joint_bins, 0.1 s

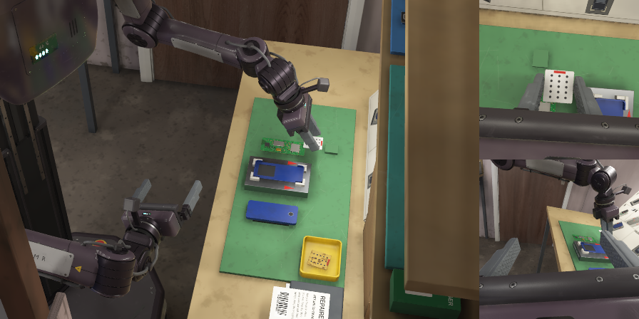R joints 26 28 -43 76 -75 34 162, 382 26 175, -28 96 -7, 90 29 32, 110. L joints -7 21 12 98 -26 -64 -132, 506 411 77, 45 22 -87, 45 -89 0, 40. Torso joints 886. Base. Camera 1054 -736 1369, -37 56 -74, 82 58 3

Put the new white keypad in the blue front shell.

128 128 128 128 128 128 128 255 121 132 116 139 137 124 134 84 128 128 128 128
